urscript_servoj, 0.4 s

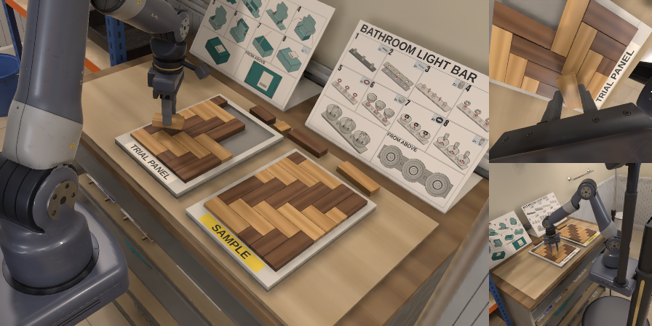R joints -23 32 93 -1 58 73, 444 161 88, -4 -3 -100, -76 -65 5, 34. Torso joints 526. Base. Camera -104 -591 741, 56 51 -65, 72 -69 8
servoj([-0.4003, 0.5561, 1.6168, -0.0119, 1.0180, 1.2729])
rq_move(177)
set_torso([0.526])
set_base([0.000, 0.000, 0.0000])

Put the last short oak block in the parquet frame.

servoj([-0.1720, 0.6506, 1.4656, -0.0079, 1.1115, 1.5193])
rq_move(255)
